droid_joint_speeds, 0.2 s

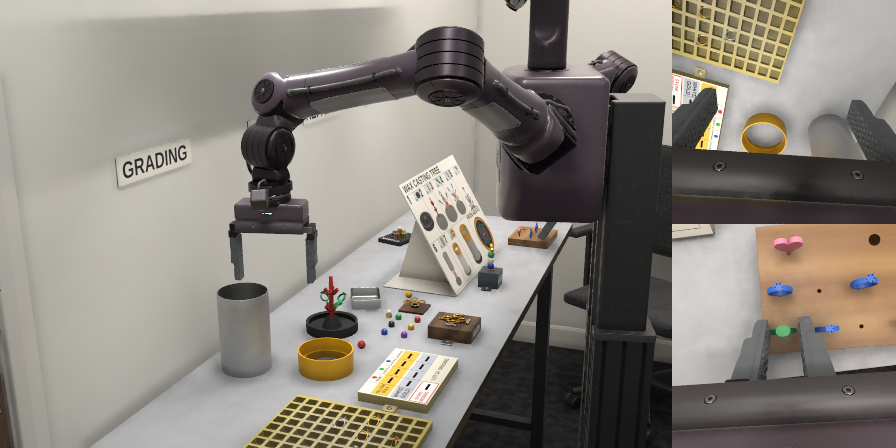R joints 74 134 -141 80 2 33 -109, 2 -689 40, 48 -13 -87, -27 -96 0, 24. L joints 140 53 -147 94 -75 26 -150, 485 395 273, -1 0 -100, 100 0 -1, 110. Torso joints 822. Base. Camera 134 1566 696, 20 -94 -27, -98 -20 -2

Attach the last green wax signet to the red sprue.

[0.00, 0.00, 0.00, -0.01, 0.00, 0.01, 0.00, 0.82, 0.00, 0.00, 0.00, 0.00, 0.00, 0.00, 0.00, 0.00, 0.000, 0.000, 0.000, 0.00]
